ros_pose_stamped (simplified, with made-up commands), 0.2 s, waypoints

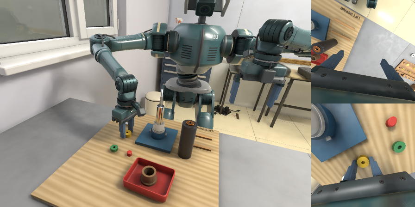R 481 -285 28, -1 0 -100, 89 -45 -1, 36. L 510 132 230, 0 0 -100, 0 100 0, 110. Base. Camera 1045 -143 456, -89 -6 -45, -10 99 7
right_pose: {position: {x: 0.4812, y: -0.2854, z: 0.0279}, orientation: {x: -0.853, y: -0.522, z: 0.005, w: 0.001}}
right_gripper: {position: 0.0361}
left_pose: {position: {x: 0.5104, y: 0.1322, z: 0.2300}, orientation: {x: 0.000, y: 1.000, z: 0.000, w: 0.000}}
left_gripper: {position: 0.1100}
base: {forward: 0.0000, left: 0.0000, turn_left: 0.000}

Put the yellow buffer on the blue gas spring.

right_pose: {position: {x: 0.4812, y: -0.2854, z: 0.0268}, orientation: {x: -0.851, y: -0.526, z: 0.005, w: 0.001}}
right_gripper: {position: 0.0001}
base: {forward: -0.0002, left: -0.0001, turn_left: 0.000}
